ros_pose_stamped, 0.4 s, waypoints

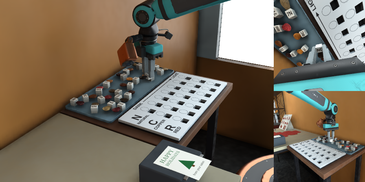R 628 -124 69, 0 0 -100, -78 63 0, 21. Base. Camera 408 996 589, 21 -86 -46, -98 -22 -3
pose: {position: {x: 0.6278, y: -0.1242, z: 0.0689}, orientation: {x: 0.432, y: -0.902, z: 0.001, w: 0.002}}
gripper: {position: 0.0209}
base: {forward: 0.0000, left: 0.0000, turn_left: 0.000}

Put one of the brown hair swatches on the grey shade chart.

pose: {position: {x: 0.6036, y: -0.0224, z: 0.0749}, orientation: {x: 0.110, y: -0.994, z: -0.001, w: 0.000}}
gripper: {position: 0.0110}
